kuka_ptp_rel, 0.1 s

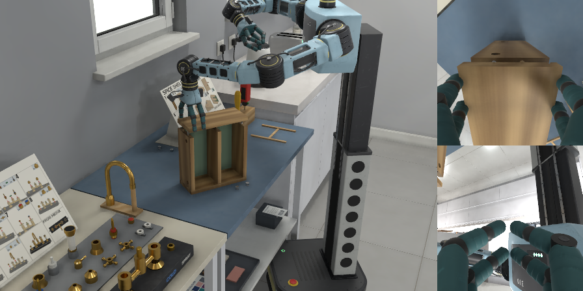R joints 85 79 -83 123 -34 83 9, 288 -156 1303, -47 69 -55, -83 -55 3, 4, tips 19 -12 130, 19 8 128, -19 8 129, -19 -9 129. L joints 71 24 -72 58 72 -90 145, 589 182 1104, -3 -2 -100, 40 -92 0, 104, tips 19 59 131, 19 -60 132, -19 -60 132, -19 60 132. Torso joints 928. Base. Camera 631 1997 1869, -7 -90 -43, -100 8 0

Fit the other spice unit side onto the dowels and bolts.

R: GRIP(0.0)
R: SET_thumb({thumb_x 0.0, thumb_y 11.2, thumb_z -7.7})
R: SET_index({index_x 0.0, index_y -13.9, index_z -12.6})
R: SET_middle({middle_x 0.0, middle_y -14.5, middle_z -12.6})
R: SET_ring({ring_x 0.0, ring_y 14.5, ring_z -12.6})
L: PTP_REL {A1 -0.12, A2 -0.05, A3 -0.02, A4 0.04, A5 -0.06, A6 0.10, A7 0.09}
L: GRIP(88.8)
